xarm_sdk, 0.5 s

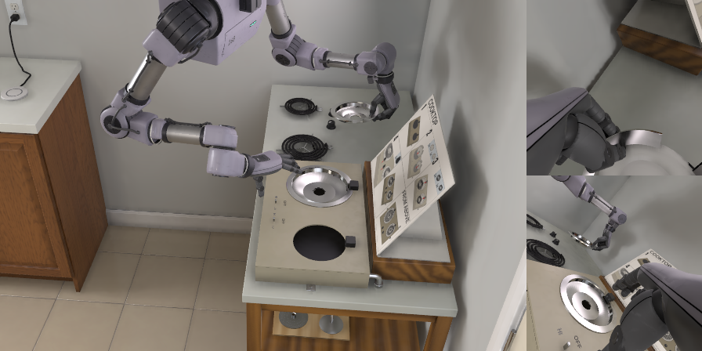R 250 -120 162, 27 34 -90, 42 81 42, 96, tips 15 -12 123, 26 105 124, 5 106 125, -16 106 122, -40 102 103. L 377 402 117, -45 -2 -89, -89 -5 45, 0, tips 15 -37 124, 21 -50 126, 5 -51 123, -12 -42 56, -28 -40 51. Base. Camera 812 -1351 1219, -35 71 -61, 89 45 1
right.set_servo_cartesian([250.0, -119.5, 162.2, 155.0, 4.3, 150.7])
right.set_gripper_position(850)
right.move_thumb(15.0, -12.1, 123.1)
right.move_index(25.9, 105.5, 124.4)
right.move_middle(5.0, 106.4, 125.3)
right.move_ring(-16.1, 106.2, 121.7)
right.move_little(-39.7, 102.1, 103.2)
left.set_servo_cartesian([376.9, 402.3, 117.5, 153.3, 0.4, -87.2])
left.set_gripper_position(0)
left.move_thumb(14.6, -36.6, 124.2)
left.move_index(20.7, -50.4, 125.6)
left.move_middle(5.0, -50.5, 123.4)
left.move_ring(-11.7, -42.0, 55.9)
left.move_little(-27.7, -39.8, 51.3)
base.move(0.0, 0.0, 0.0)

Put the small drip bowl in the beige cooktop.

right.set_servo_cartesian([249.1, -120.6, 162.2, 155.0, 4.3, 150.7])
right.move_thumb(15.0, -12.0, 123.1)
right.move_index(25.9, 105.4, 124.4)
right.move_middle(5.0, 106.3, 125.3)
right.move_ring(-16.1, 106.2, 121.8)
right.move_little(-39.7, 102.0, 103.2)
left.set_servo_cartesian([376.4, 400.7, 117.3, 153.0, 0.7, -87.2])
left.move_thumb(19.1, -61.6, 114.2)
left.move_index(19.7, -35.9, 119.7)
left.move_middle(5.0, -42.7, 119.3)
left.move_ring(-11.6, -42.0, 55.8)
left.move_little(-27.4, -39.9, 51.2)
base.move(-95.7, -81.5, -10.0)
